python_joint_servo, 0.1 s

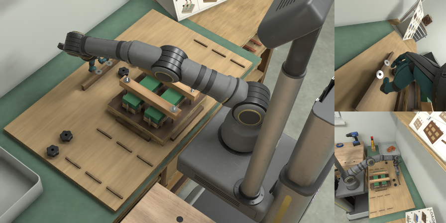R joints -25 64 -20 45 -18 84 108, 600 55 76, -1 0 -100, -1 -100 0, 21, tips 13 16 91, 14 63 92, 5 36 62. Torso joints 494. Base. Camera -244 928 1326, 34 -53 -78, -80 -59 6
arm.servo_j([-0.439, 1.114, -0.350, 0.788, -0.312, 1.459, 1.892])
arm.gripper.move(0.021)
arm.move_thumb(0.013, 0.016, 0.091)
arm.move_index(0.014, 0.063, 0.092)
arm.move_middle(0.005, 0.036, 0.062)
torso.move(0.494)
base.move(0.000, 0.000, 0.000)

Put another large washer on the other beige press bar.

arm.servo_j([-0.423, 1.162, -0.347, 0.723, -0.306, 1.464, 1.889])
arm.move_middle(0.005, 0.037, 0.062)
